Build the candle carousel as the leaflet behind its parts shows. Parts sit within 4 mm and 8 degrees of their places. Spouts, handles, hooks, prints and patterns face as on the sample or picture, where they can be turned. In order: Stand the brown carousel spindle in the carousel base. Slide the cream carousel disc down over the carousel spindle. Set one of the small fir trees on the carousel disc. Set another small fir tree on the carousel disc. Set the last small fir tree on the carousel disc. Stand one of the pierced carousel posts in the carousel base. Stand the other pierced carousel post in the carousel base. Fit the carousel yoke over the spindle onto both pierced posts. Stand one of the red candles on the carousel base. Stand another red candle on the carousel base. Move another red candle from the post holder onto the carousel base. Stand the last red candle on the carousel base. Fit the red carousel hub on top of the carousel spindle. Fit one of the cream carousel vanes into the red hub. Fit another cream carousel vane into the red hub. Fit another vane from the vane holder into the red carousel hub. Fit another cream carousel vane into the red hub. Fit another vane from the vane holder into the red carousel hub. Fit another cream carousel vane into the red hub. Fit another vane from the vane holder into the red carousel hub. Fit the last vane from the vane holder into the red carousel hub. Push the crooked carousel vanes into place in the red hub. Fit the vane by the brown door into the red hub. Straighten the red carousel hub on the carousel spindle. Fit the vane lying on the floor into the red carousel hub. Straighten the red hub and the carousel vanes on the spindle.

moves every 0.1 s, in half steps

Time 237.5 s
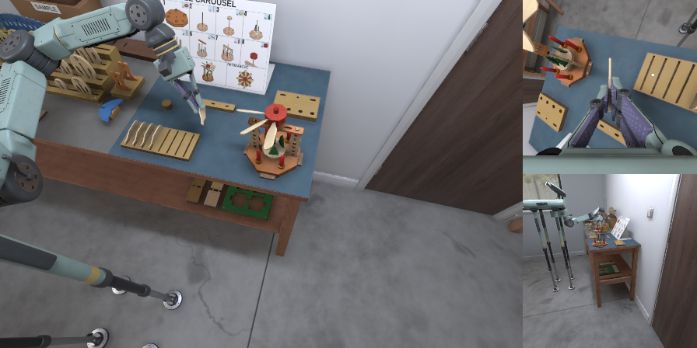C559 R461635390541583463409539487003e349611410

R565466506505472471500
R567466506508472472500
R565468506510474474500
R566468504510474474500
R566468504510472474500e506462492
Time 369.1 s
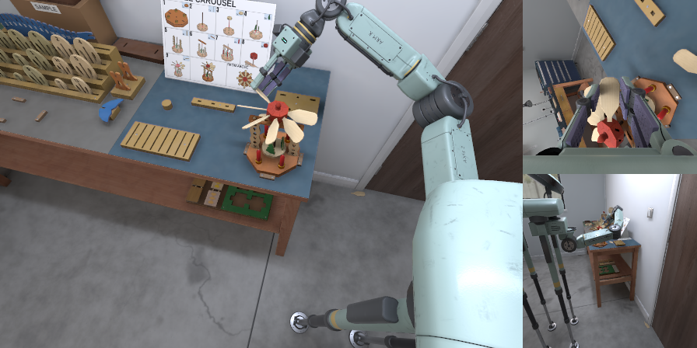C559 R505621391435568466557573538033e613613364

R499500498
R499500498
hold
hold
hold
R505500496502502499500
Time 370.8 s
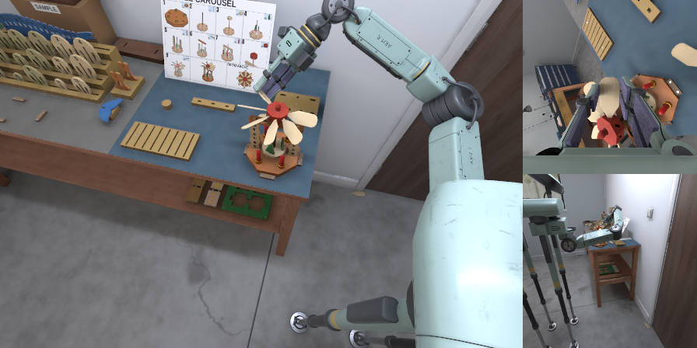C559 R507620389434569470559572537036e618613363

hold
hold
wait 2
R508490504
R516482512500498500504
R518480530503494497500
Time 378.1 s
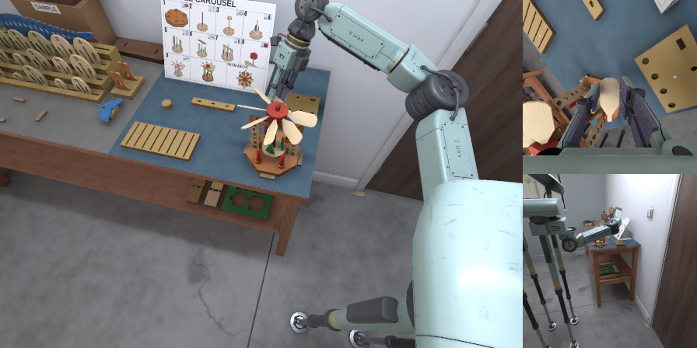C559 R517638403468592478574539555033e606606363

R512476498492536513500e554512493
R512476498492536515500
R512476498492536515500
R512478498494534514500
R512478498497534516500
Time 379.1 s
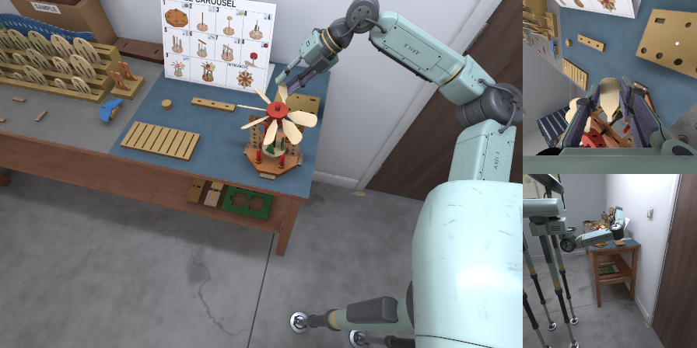C559 R523626402436577502577564500033e635608355

R511476494502534514500
R510478484502530514500
R507480475502524512500
R501488470500514506500
R496496474
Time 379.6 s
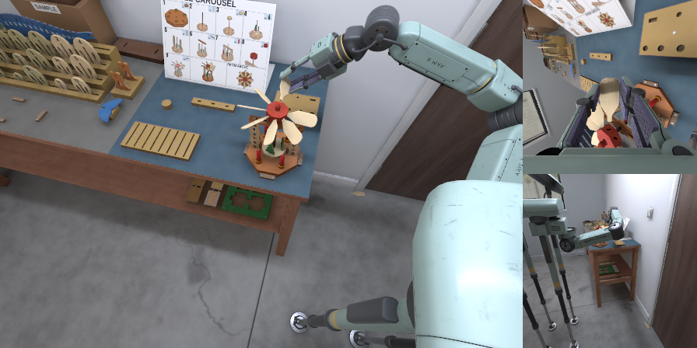C559 R525621397431569520567572484033e646603347

R494500483
R498500492
R499500496
hold
hold
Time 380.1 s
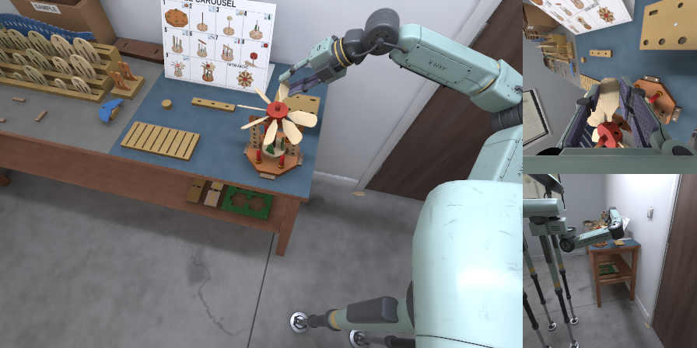C559 R524621395431570520567572483033e646602347

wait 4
R499500496501500502500
R498500492499500503500
R497500490
R497500490
R498500492
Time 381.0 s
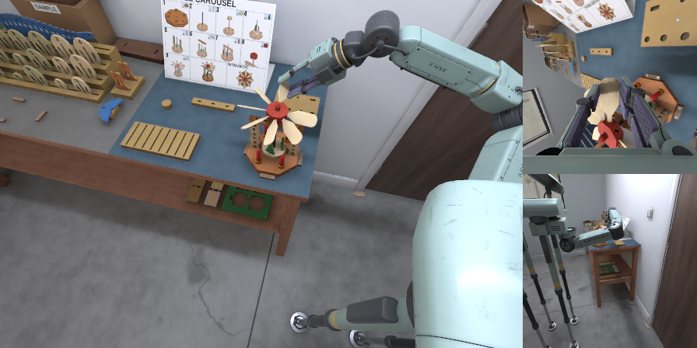C559 R524621393430569520567573483033e647603347

R500498494
R498500494
R499500496
hold
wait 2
R503498501
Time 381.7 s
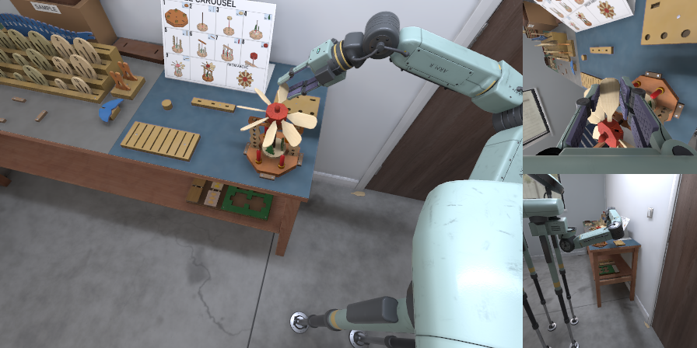C559 R523621392430569520567572483033e647602346

R503496503503500501500
R503496501
R501498497
R499500496
R499500496
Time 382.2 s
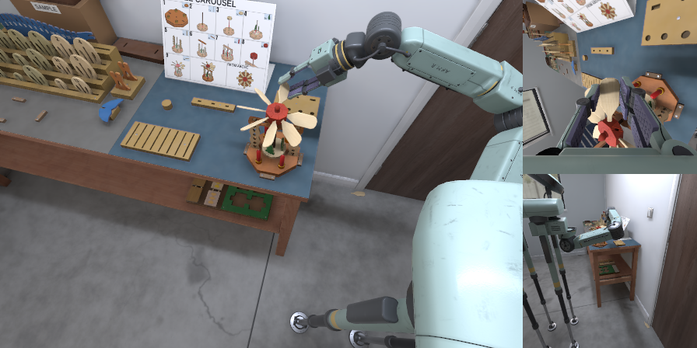C559 R524620392430568520566573484033e648602346

R499500496
R499500496
hold
R499500498
hold
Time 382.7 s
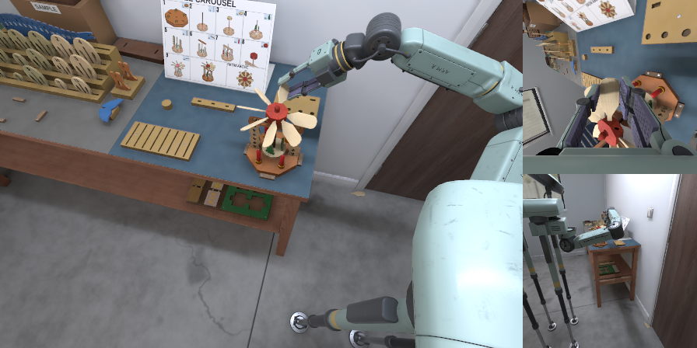C559 R523620391430568520566573484033e648602346

hold
hold
R498500494
R498500488501500497500
R498498486
R496498489501502497500
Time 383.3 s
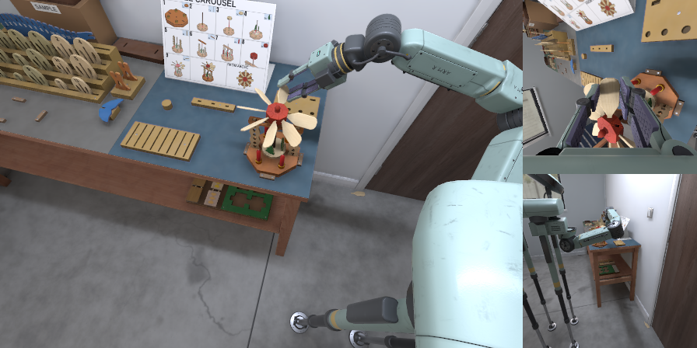C559 R523620389431569521567572484033e648601345

R498500492
R498500494
hold
hold
hold
R500500500500500500510
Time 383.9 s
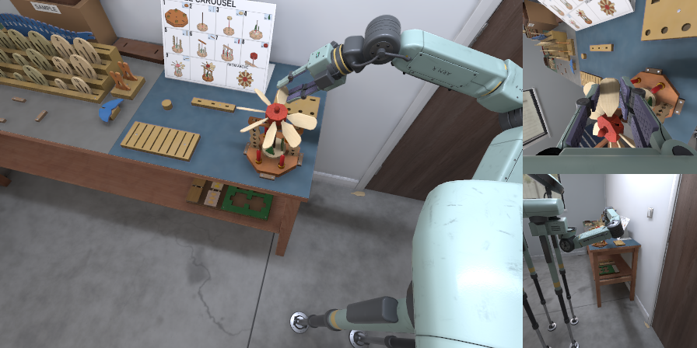C559 R523620388431569522567572484033e648599345

R500500500500500500509
hold
hold
hold
hold
R508492498
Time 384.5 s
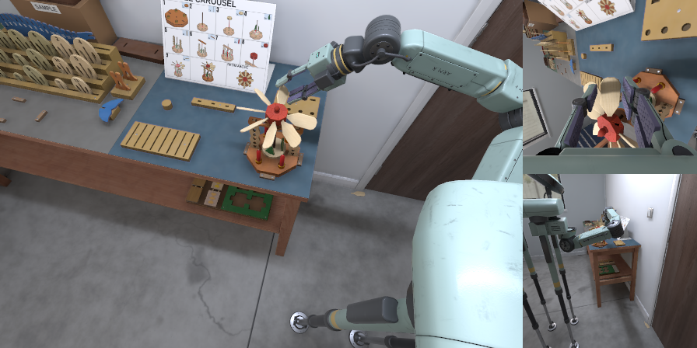C559 R523620388431569522567572484042e648599345

R517484494
R531476492
R541474491
R565482492
R588492493e558532458
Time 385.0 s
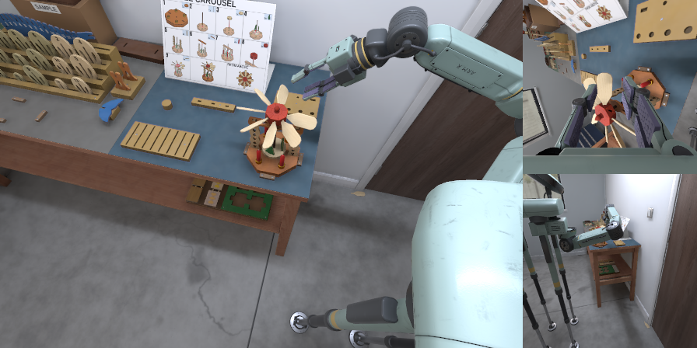C559 R535615386431569522567572484042e654600339

R603498494499504498500e563534448
R611500492498510494500e560520439
R610510490496518487500e554500432
R608522490492526482500
R599540487489530478500
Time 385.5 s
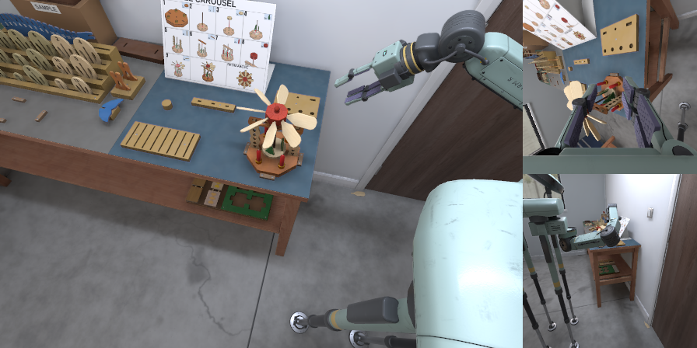C559 R563617383442576529570565471042e670603323

R592556485489530478500
R582572482487532479500
R574582481486532482500
R563588480486532482500
R559592481484532482500
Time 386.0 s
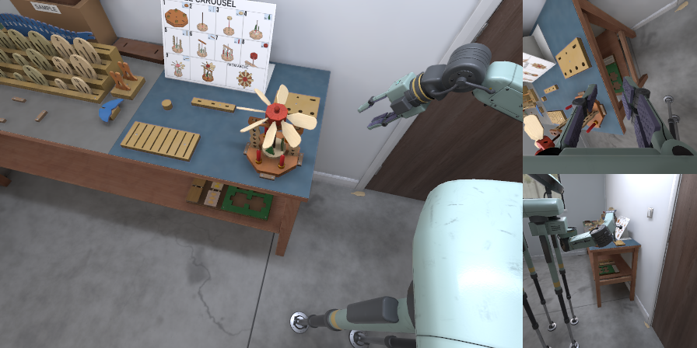C559 R583638378465588533568548444042e676599307

R558594479484532482500
R558592477482530485500e503492478
R556590478482530485500e502494487
R558592479481532485500
R556590480481532487500
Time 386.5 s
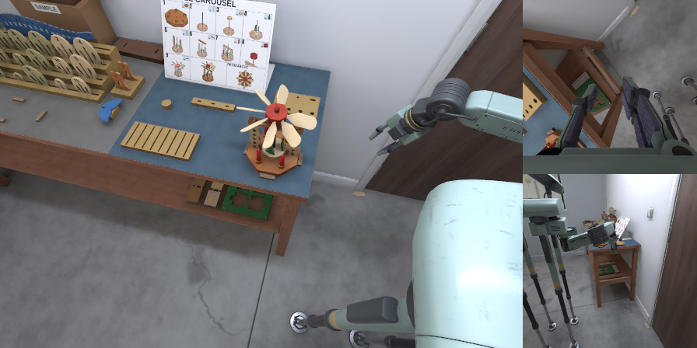C559 R598662373485596525553529420042e677596301

R556590478479532488500
R555592476480530490500
R556590478480530492500
R556590478479532492500
R554586478479530492500
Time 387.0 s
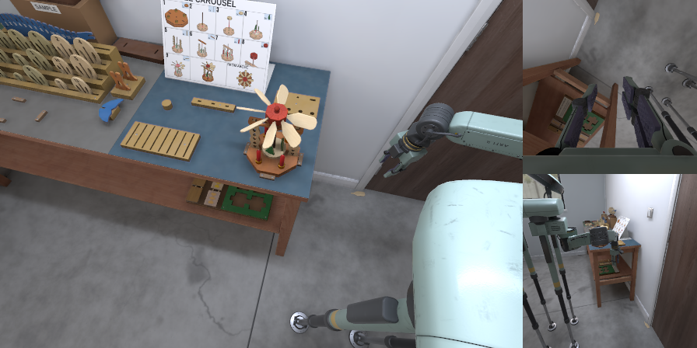C559 R612687367498600508529508405042e677599303

R550584480482524495500
R543570482489516497500
R530548488493510498500
R518530492
R510514497
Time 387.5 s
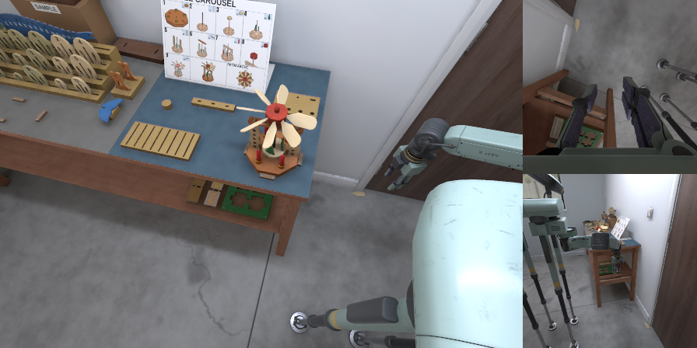C559 R621701363500600500519500402042e679605303

R506508498
hold
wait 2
B501499500
B505494500
B512487500
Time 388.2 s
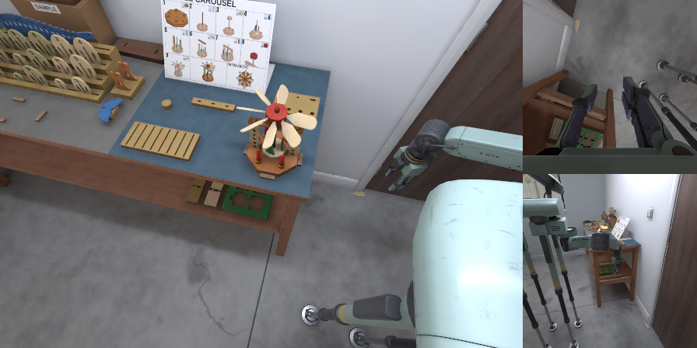C559 R622701364500600500519500402042e680605303

B518479500
B524473500
R500500500 B528468500
B532464500
B534462500
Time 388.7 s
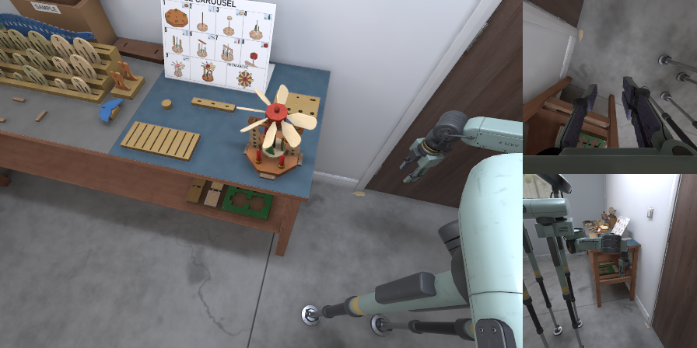C559 R639701373500600500519500402042e698605312

B536460500
B538458501
B537459501
B536460500
B532464500
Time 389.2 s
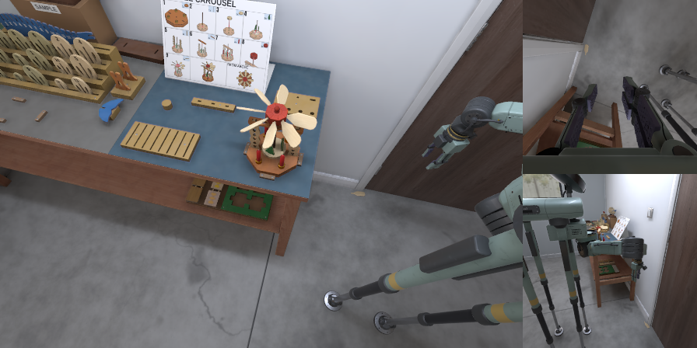C559 R665701386500600500519500402042e723605326

B527469500
B524473500
B519479500
B513485500
B506493500
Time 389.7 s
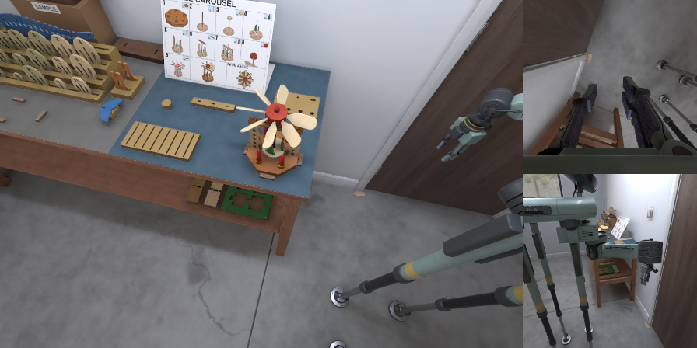C559 R680701395500600500519500402042e738605334

hold
hold
hold
hold
hold
R500502500
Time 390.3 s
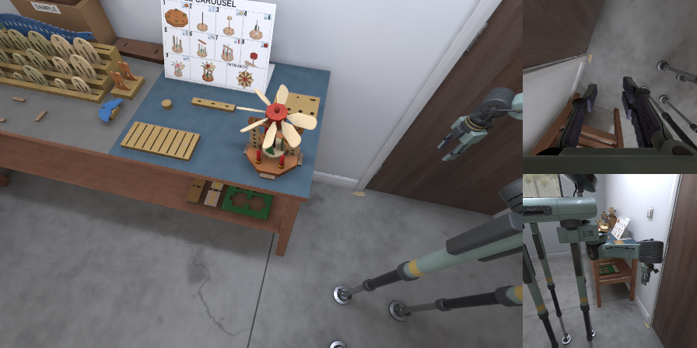C559 R681701395500600500519500402042e739605334

R500506500e500506500
R500514500e500514500
R500520500e500522500
R500526500e500528500
R500532500e500534500
